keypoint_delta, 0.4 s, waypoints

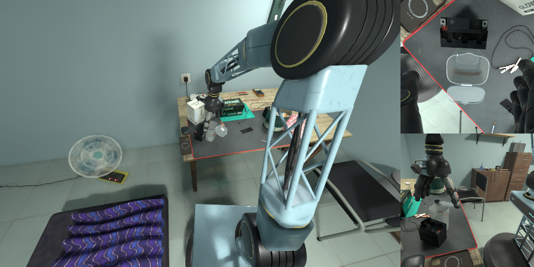R 72 572 626, 0 100 0, 45 0 89, 152, tips 0 -92 176, 30 90 178, 0 90 178, -30 91 178. Base. Head 2 48. Camera 1496, 0 74 67, 100 0 0

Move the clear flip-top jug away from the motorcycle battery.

R501520499507501512498500487t500511499i500490500m500489500r500488501 B500500500 E500500
